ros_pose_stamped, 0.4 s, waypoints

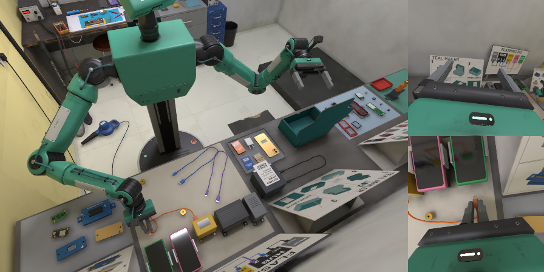R 637 -223 881, 47 5 -88, 11 -99 0, 11. L 465 520 1275, 97 -21 -13, -20 -98 7, 110. Base. Camera 892 -94 1816, -53 22 -82, 35 94 2
right_pose: {position: {x: 0.6372, y: -0.2226, z: 0.8809}, orientation: {x: -0.968, y: -0.053, z: -0.246, w: 0.012}}
right_gripper: {position: 0.0112}
left_pose: {position: {x: 0.4646, y: 0.5200, z: 1.2748}, orientation: {x: 0.749, y: -0.053, z: 0.654, w: 0.096}}
left_gripper: {position: 0.1100}
base: {forward: 0.0000, left: 0.0000, turn_left: 0.000}

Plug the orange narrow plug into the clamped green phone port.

right_pose: {position: {x: 0.6573, y: -0.2199, z: 0.8785}, orientation: {x: -0.967, y: -0.053, z: -0.250, w: 0.012}}
right_gripper: {position: 0.0000}
left_pose: {position: {x: 0.4645, y: 0.5204, z: 1.2748}, orientation: {x: 0.748, y: -0.053, z: 0.655, w: 0.095}}
